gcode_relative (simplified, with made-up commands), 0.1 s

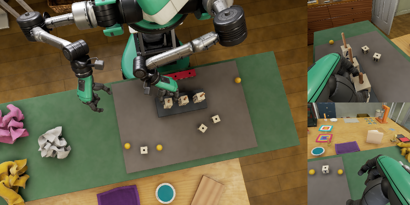R 450 -281 1049, 29 41 -86, 82 -57 0, 38, tips 15 10 125, 15 83 125, 6 44 74, -10 41 66, -21 40 59. L 487 -28 959, 53 -4 -84, -6 -100 2, 17, tips 15 -23 124, 15 -64 126, 6 -45 62, -10 -43 56, -22 -42 51. Base. Camera 602 -119 1865, -13 3 -99, 19 98 0

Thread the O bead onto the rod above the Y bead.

T1 G91 G1 X0.0 Y0.0 Z0.0 A0.0 B0.0 C0.0 S38.2
T2 G91 G1 X0.0 Y0.2 Z-5.8 A0.0 B0.0 C0.0 S1.6
